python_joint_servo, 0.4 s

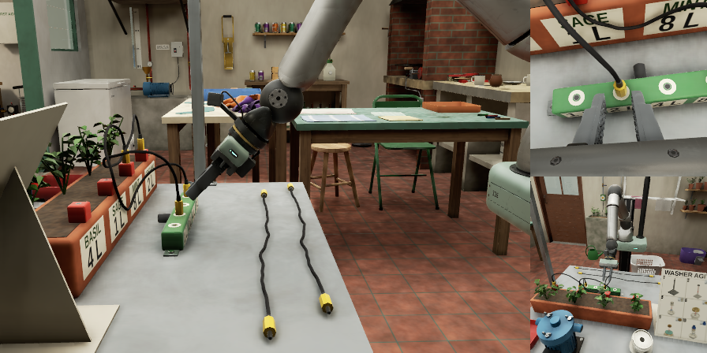R joints 15 42 13 109 8 -15 -15, 684 -44 81, 70 0 -71, -3 -100 -3, 26. Torso joints 496. Base. Camera 579 821 316, -2 -97 -24, -100 3 -1
arm.servo_j([0.269, 0.739, 0.225, 1.906, 0.136, -0.269, -0.264])
arm.gripper.move(0.026)
torso.move(0.496)
base.move(0.000, 0.000, 0.000)

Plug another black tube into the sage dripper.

arm.servo_j([0.137, 0.597, 0.122, 1.964, 0.409, 0.020, -0.084])
